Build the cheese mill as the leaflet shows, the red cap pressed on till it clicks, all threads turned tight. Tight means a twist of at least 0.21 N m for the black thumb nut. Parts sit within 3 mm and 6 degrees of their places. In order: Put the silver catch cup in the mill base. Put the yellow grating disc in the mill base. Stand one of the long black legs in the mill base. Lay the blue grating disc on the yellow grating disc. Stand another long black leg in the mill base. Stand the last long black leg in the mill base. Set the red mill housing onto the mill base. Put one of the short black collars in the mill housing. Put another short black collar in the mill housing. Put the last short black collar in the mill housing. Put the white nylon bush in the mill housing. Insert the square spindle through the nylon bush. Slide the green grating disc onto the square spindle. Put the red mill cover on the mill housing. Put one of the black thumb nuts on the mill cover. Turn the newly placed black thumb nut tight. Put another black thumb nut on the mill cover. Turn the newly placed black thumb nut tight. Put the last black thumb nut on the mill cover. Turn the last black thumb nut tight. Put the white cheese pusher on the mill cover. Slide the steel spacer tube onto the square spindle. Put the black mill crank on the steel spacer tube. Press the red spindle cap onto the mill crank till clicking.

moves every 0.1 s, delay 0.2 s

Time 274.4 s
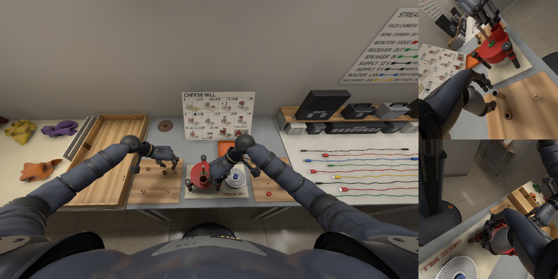C554 R513654307502600497410500457021t515528624i524563625m506565625r490543556l478542551e590616271 L451663330500600500402500481029t515476624i524431625m507431625r490460566l479461560e386598263 E500554

hold
hold
R500502500502500501500t501507499i499496499m500496499
R500503500504502503500t501500500i500499500m500499500
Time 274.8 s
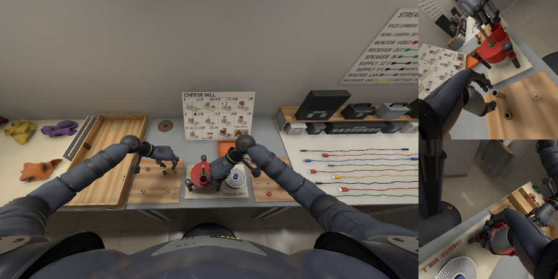C554 R513655307502600497410500457021t514528624i524563625m507565625r490543556l478542551e590616271 L451663330500600500402500481029t515476624i524431625m507431625r490460566l479461560e386598263 E500554

R500502500503512502500t500500499i500501500m500500499
R500500500501524501500t500501500i500499500m500500499
R500500500500538500500i500499500m500499500
R500500500500549500500t501502500i499498500m499499500r500497510l501497509e501513452
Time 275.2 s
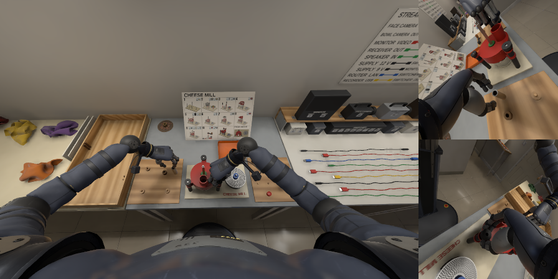C554 R513656308500600500405500468024t514526624i524565626m507566625r490543556l478542551e593618265 L451663330500600500402500481029t515476624i524431625m507431625r490460566l479461560e386598263 E500554

R500500500500554500500t501507498i499497499m499497499r500497509l501497508
R500500500500555500500t502509497i499495498m499495498r500499504l501499504e476518441
R500500500500555500500t501506499i499496499m500497499r500501498l500501498
R500500500500555500500t501506499i499496499m500496499r500500497l501500497
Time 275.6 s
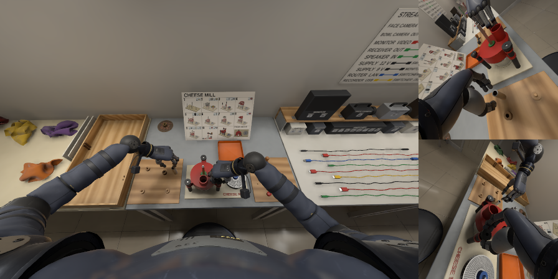C554 R513656308499600500408500540023t514527624i524564626m506566625r490540564l479539558e589624243 L451663330500600500402500481029t515476624i524431625m507431625r490460566l479461560e385598263 E500554

R500500500500555499500t501510498i499494498m500494498r500500497l500500498e453509460
R500500499500554499500t501508498i499495499m500496499e467505483
R500500500500544499500t500502500i500498500m500499500r500501500l500501500e478503499
R500500500500529499500t500499500i500501500m500501500r500500502l500500501e488502508
